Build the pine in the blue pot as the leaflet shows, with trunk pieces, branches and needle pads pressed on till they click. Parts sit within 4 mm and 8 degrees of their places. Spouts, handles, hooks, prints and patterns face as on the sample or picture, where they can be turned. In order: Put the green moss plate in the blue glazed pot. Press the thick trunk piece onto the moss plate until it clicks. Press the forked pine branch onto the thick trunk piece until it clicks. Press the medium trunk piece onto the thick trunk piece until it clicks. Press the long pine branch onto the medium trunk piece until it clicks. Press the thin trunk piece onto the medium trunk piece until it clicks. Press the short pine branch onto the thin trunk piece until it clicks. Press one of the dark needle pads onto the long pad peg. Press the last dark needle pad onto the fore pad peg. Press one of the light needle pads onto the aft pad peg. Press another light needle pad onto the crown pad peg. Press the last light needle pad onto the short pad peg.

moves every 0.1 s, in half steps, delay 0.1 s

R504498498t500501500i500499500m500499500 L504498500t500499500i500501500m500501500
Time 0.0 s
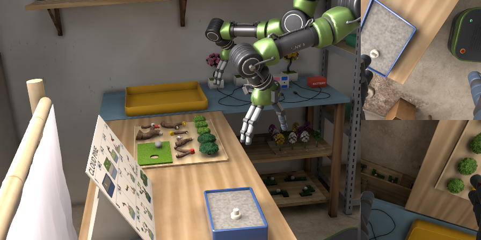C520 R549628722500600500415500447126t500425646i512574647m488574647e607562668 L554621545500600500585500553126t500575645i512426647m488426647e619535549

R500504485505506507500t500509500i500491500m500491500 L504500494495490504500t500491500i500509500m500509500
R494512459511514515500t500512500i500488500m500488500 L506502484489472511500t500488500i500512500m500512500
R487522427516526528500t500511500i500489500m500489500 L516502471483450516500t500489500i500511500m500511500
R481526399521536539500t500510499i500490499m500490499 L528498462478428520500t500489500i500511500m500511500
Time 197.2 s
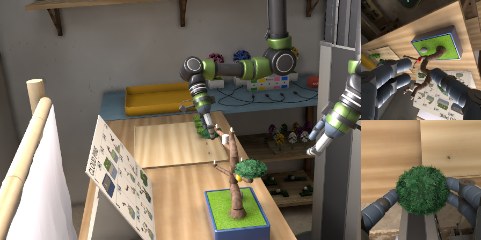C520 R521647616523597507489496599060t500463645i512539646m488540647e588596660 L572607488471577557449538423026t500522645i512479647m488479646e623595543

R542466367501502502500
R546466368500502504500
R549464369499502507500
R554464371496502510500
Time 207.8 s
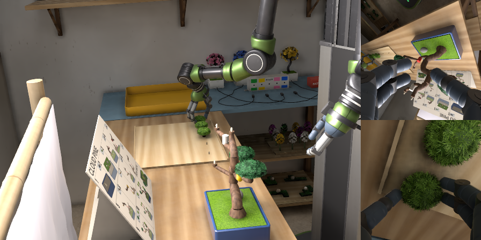C520 R513673725494600507418499443049t500467645i512532647m488533646e571596664 L572607488471577557449538423026t500522645i512479647m488479646e623595543

Rt500500501i500495500m500495500
Rt500506499i500495499
Rt500519495i500487497m500487497
R502498499t500531488i500479493m500480494
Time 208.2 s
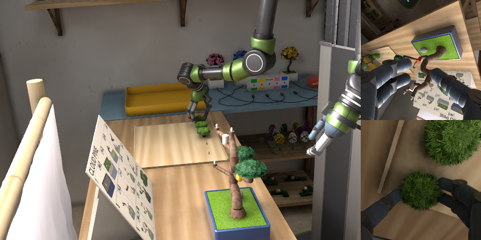C520 R513672725494600507418499443045t500468645i512530647m488530647e571596664 L572607488471577557449538423026t500522645i512479647m488479646e623595543

R503490501t500532487i500476492m500476492
R503480501t500532487i500474491m500474491
R503460501t500530488i500473491
R502446499m500473491
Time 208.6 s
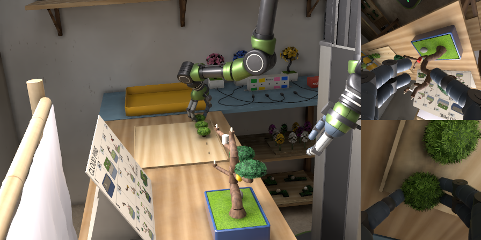C520 R513670725494600507418499443043t500471644i512530647m488531647e572596664 L572607488471577557449538423026t500522645i512479647m488479646e623595543

R502436499
R500438500
R501456502
hold
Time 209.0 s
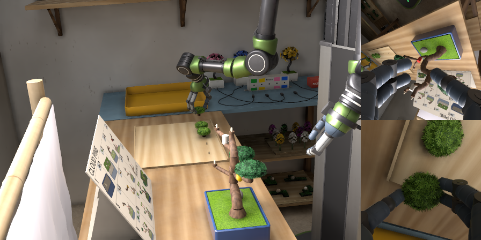C520 R513659725494600507418499443043t500471644i512530647m488531647e573596663 L572607488471577557449538423026t500522645i512479647m488479646e623595543

R503494501
hold
hold
R492494475500492500500
R482488447498482501500
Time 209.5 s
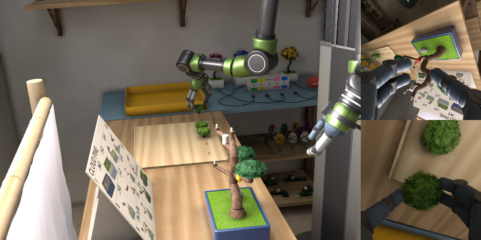C520 R513659724494600507419499442043t500471644i512530647m488531647e573596663 L572607488471577557449538423026t500522645i512479647m488479646e623595543

R469482411498470501500
R463478387496462502500
R461476371496456502500
R462474364496454502500
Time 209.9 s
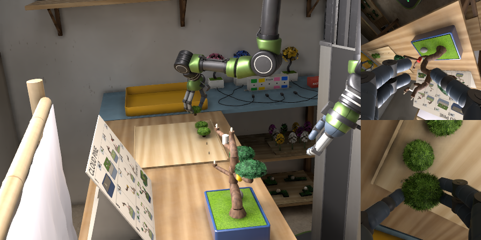C520 R506655707493600505432499427043t500471644i512530647m488531647e578596659 L572607488471577557449538423026t500522645i512479647m488479646e623595543

R465476361496452502500
R469476359496450502500
R474478357494448502500
R478478355494446502500
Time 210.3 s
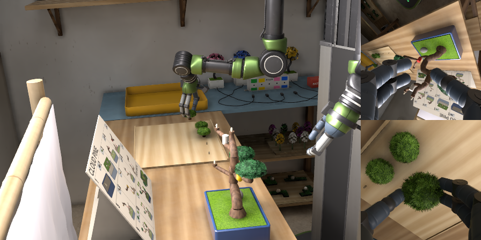C520 R500651679491600501460497409043t500471644i512530647m488531647e584596658 L572607488471577557449538423026t500522645i512479647m488479646e623595543

R484480355496444502500
R488480353496444502500
R492480353496444502500
R497480354496442500500
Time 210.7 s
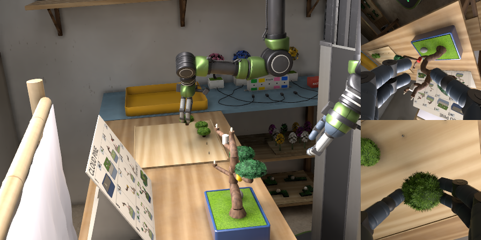C520 R498647654491600497491496400043t500471644i512530647m488531647e585596659 L572607488471577557449538423026t500522645i512479647m488479646e623595543

R501480354496442500500
R505480352496440500500
R510482353496440502500
R512480354498438501500
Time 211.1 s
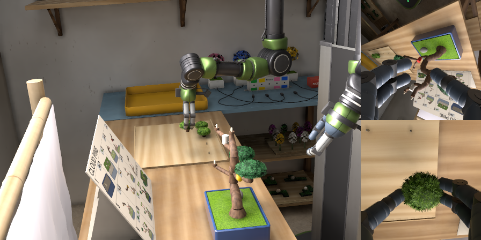C520 R499645632493600493522495403043t500471644i512530647m488531647e583596659 L572607488471577557449538423026t500522645i512479647m488479646e623595543

R517480354498438501500
R518478353498438501500
R521478354498436501500
R523476354498436501500
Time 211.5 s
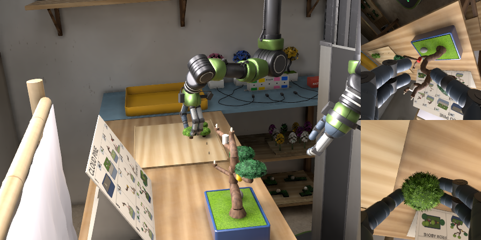C520 R502641607495600491556495417043t500471644i512530647m488531647e578596655 L572607488471577557449538423026t500522645i512479647m488479646e623595543

R526474355499434503500
R526470357499434503500
R527466358499434503500
R527464358499434503500
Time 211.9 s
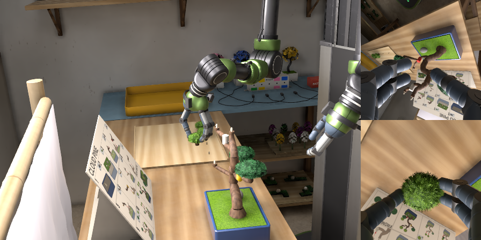C520 R506637582498600491583497445043t500471644i512530647m488531647e572595646 L572607488471577557449538423026t500522645i512479647m488479646e623595543

R527462363499436503500
R525462368500438504500
R520464387500446504500
R515468411499454503500
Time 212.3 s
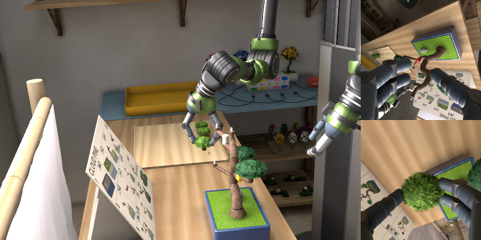C520 R511631559499600491598499478043t500471644i512530647m488531647e568593635 L572607488471577557449538423026t500522645i512479647m488479646e623595543

R510478446498472501500
R505488476498486501500
hold
R501498502
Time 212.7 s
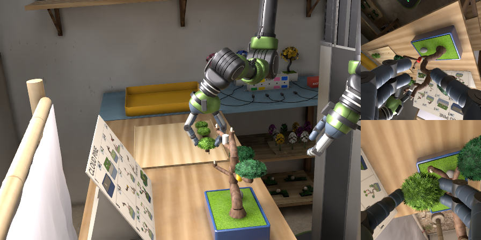C520 R512628552500600491600500491043t500471644i512530647m488531647e567591631 L572607488471577557449538423026t500522645i512479647m488479646e623595543

hold
R503502503
R513514505
R525528507
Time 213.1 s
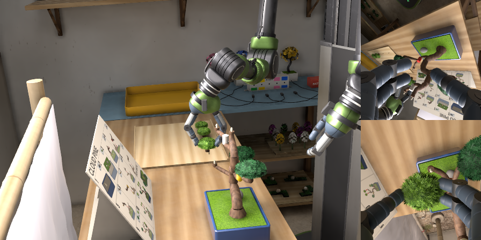C520 R512629552500600490600500491043t500471644i512530647m488531647e568592631 L572607488471577557449538423026t500522645i512479647m488479646e623595543

R529536507498500501500t500529489
R528538505
R517534504
R508530503
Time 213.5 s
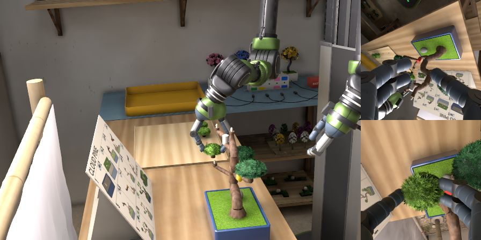C520 R517636552499599490600500491043t500471644i512530647m488531647e570593634 L572607488471577557449538423026t500522645i512479647m488479646e623595543

R503524503
R501520502
R501512502
hold
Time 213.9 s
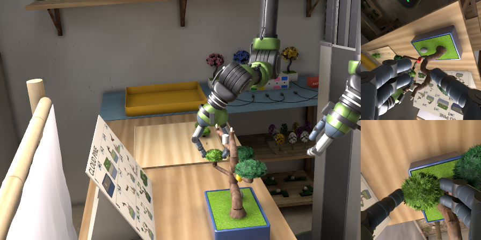C520 R517639552499599490600500491043t500471644i512530646m488531646e570593635 L572607488471577557449538423026t500522645i512479647m488479646e623595543

hold
hold
R502512504
R502520506
R503528507
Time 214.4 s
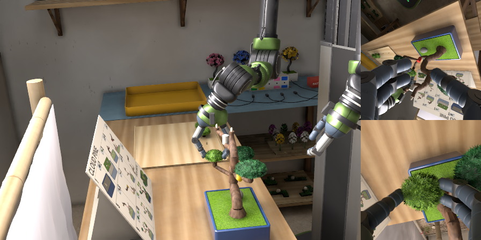C520 R517639552499599489600500491043t500470644i512530646m488530646e570593635 L572607488471577557449538423026t500522645i512479647m488479646e623595543

R503534507
R504538509t500531488m500475493
R504540509
hold
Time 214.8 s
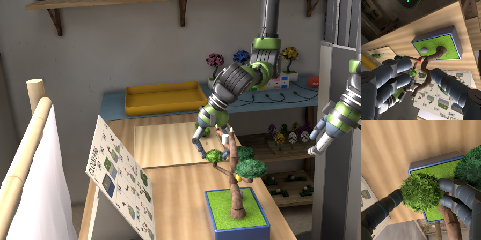C520 R517640552498599488600501491043t500470644i512529645m488530645e571593635 L573607488470577557449537423026t500522645i512479647m488479646e623595543

Ri500475493
R502528506
R502518504
R499508503
R499502503
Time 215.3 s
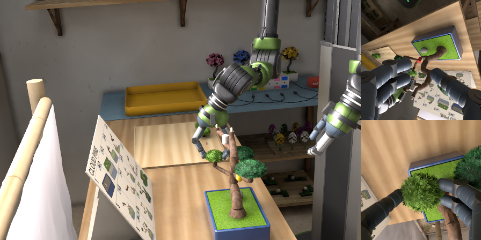C520 R517639552499599489600500491043t500470644i512529645m488530646e570593635 L573607488471577557449538423026t500522645i512479647m488479646e623595543

R499502503
R501502502
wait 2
R501500502
R501496502
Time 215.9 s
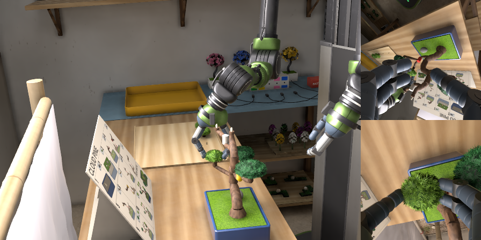C520 R517639552500599490600499491043t500470644i512530646m488530646e570593635 L572607488471577557449538423026t500522645i512479647m488479646e623595543

R501494502
R501492502
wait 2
R501496502t500524493i500480495m500480495
Rt500508498i500493499m500493499
Rt500499500i500501500m500501500
Rt500498500i500502500m500502500
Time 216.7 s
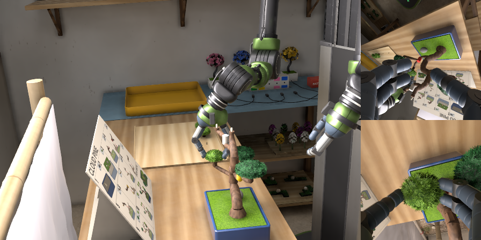C520 R517639552500599490600500491044t500470644i512531646m488531647e570593635 L572607488471577557449538423026t500522645i512479647m488479646e623595543

Rt500497500i500503500m500503500
Rt500497500i500504500m500504500
R502488504t500494501i500505500m500505500
R500474506
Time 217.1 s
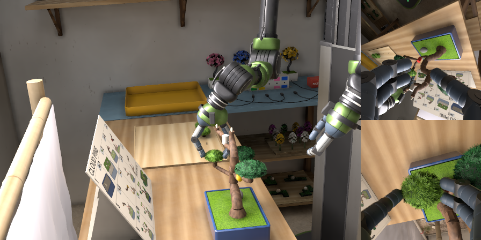C520 R517638552499599490600500491052t500466644i512534646m488535647e570593635 L572607488471577557449538423026t500522645i512479647m488479646e623595543

R501458513i500503500
R500448522500504500500
R499452544502514499500t500499500
R499464570502524499500t500497500i500503500m500503500
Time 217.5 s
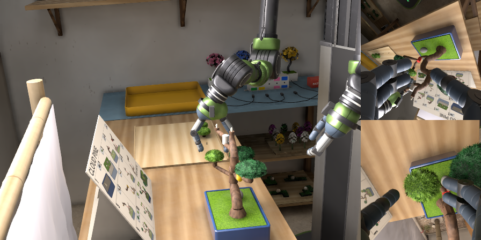C520 R517630555499599490599500488059t500462645i512538646m488538647e570593636 L572607488471577557449538423026t500522645i512479647m488479646e623595543

R497488601501536497500
R494510624501544497500m500502500
R489524639501552497500
R487528644503556497500
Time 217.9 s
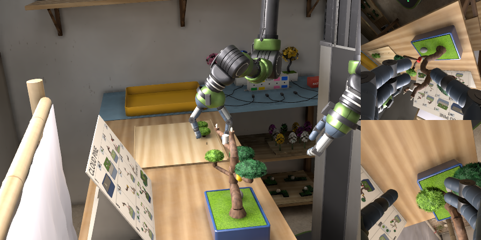C520 R515630574498600490594499465064t500459645i512540646m488540647e574596646 L572607488471577557449538423026t500522645i512479647m488479646e623595543

R484530643503558497500
R480530643503560497500
R478530644503562497500
R478530644503564497500
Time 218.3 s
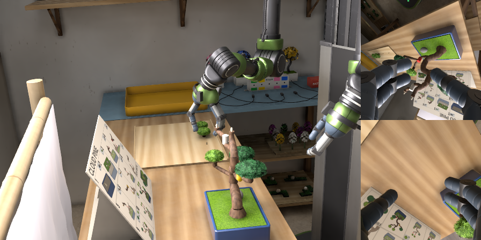C520 R513635596497600492579497438064t500459645i512540646m488540647e580596657 L572607488471577557449538423026t500522645i512479647m488479646e623595543

R478530644503564497500
R480532643503564497500
R481532645503566497500
R484534643503568497500
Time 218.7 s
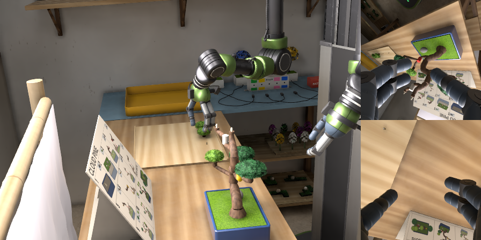C520 R509640620497600494550496413064t500459645i512540646m488540647e586596662 L572607488471577557449538423026t500522645i512479647m488479646e623595543

R487536644503568497500
R493538644505568496500
R500538643505568496500
R506540643505568496500
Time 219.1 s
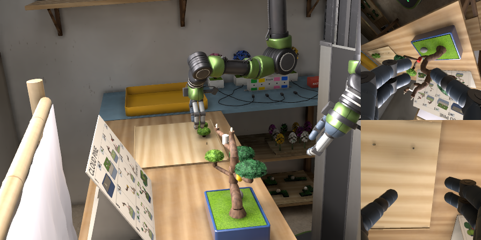C520 R507646645498600496511496401064t500459645i512540646m488540647e590596661 L572607488471577557449538423026t500522645i512479647m488479646e623595543

R516542641504568498500
R524544640504568498500
R533544634504564498500
R538542627503560497500
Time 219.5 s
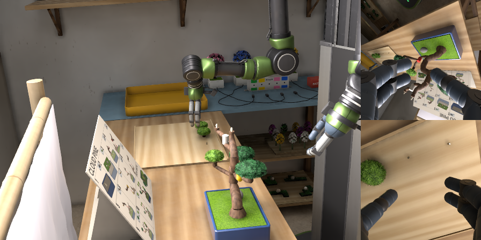C520 R509654669498600498471497404064t500459645i512540646m488540647e591596658 L572607488471577557449538423026t500522645i512479647m488479646e623595543

R540538609503550497500
R535530587503540497500
R521520554504526498500
R509510527502512499500
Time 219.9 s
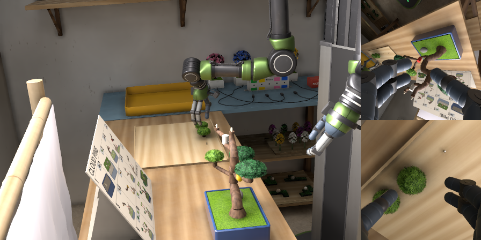C520 R516660686500600499445499417064t500459645i512540646m488540647e590596656 L572607488471577557449538423026t500522645i512479647m488479646e623595543

hold
hold
hold
R503510501
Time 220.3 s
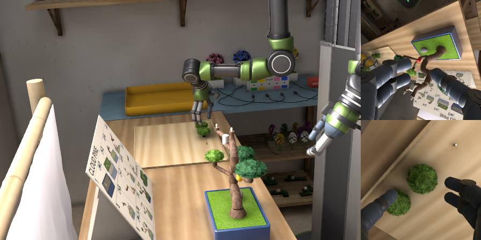C520 R516661688500600499442500418064t500459645i512540646m488540647e590596656 L572607488471577557449538423026t500522645i512479647m488479646e623595543

R503524501
R502538499502500499500
R500542500
R500542500
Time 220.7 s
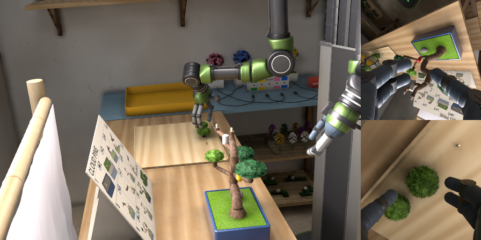C520 R516666688500600500442500418064t500459645i512540646m488540647e589596656 L572607488471577557449538423026t500522645i512479647m488479646e623595543

R501536502t500504500i500496500m500496500
R503530501t500505500i500495500m500495500
R503522501t500505500m500495500
R503514501t500505500i500495500m500495500
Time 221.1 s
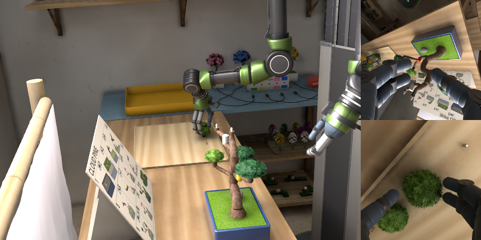C520 R516672688501600500442501418056t500463645i512536646m488536647e588596656 L572607488471577557449538423026t500522645i512479647m488479646e623595543

Rt500505500i500495500m500495500
Rt500505500i500495500m500495500
Rt500505500i500495500m500499500
Rt500505500i500495500m500501500
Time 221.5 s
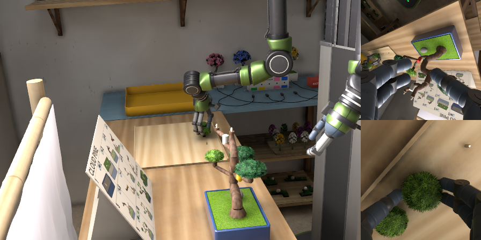C520 R516672688500600500442500418047t500469645i512531646m488533647e588596656 L572607488471577557449538423026t500522645i512479647m488479646e623595543

Rt500505499i500497499m500496499
Rt500516495i500487497m500485497
Rt500527490i500478494m500476494
R500492500t500530487i500475492m500473492
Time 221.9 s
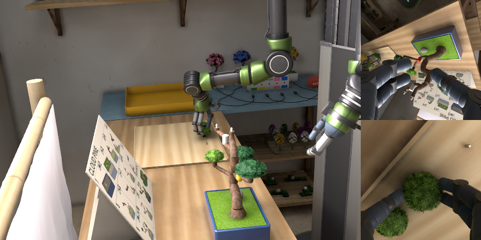C520 R516672688500600500442501418043t500471644i512530646m488532646e588596656 L572607488471577557449538423026t500522645i512479647m488479646e623595543

R500480500t500530488i500474492m500472492
R501460502
R503444501
R503436501
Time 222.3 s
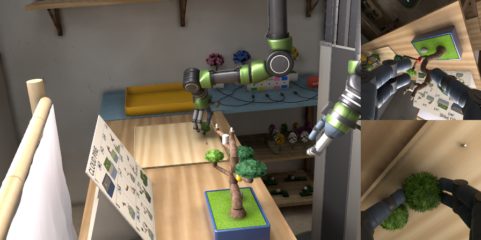C520 R516665688500600501442501418042t500472644i512530646m488532646e589596656 L572607488471577557449538423026t500522645i512479647m488479646e623595543

R502438499
R500458500
R501478502
hold
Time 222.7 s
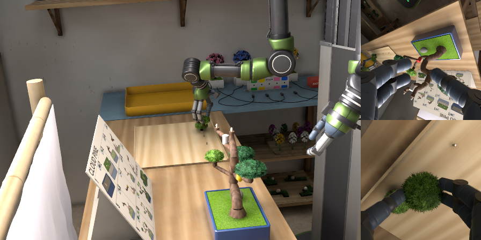C520 R516659688500600500442501418042t500472644i512530646m488532646e590596656 L572607488471577557449538423026t500522645i512479647m488479646e623595543

R501498502
hold
R500498496500498500500
R490490476496486502500
R479478450494472500500
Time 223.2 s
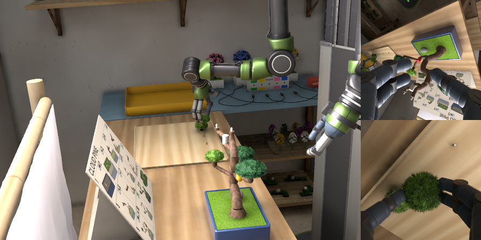C520 R516658687500600500444500417042t500472644i512530646m488532646e590596656 L572607488471577557449538423026t500522645i512479647m488479646e623595543

R468462418490454502500
R463452396487442501500
R464444378486432502500
R471442369486424502500
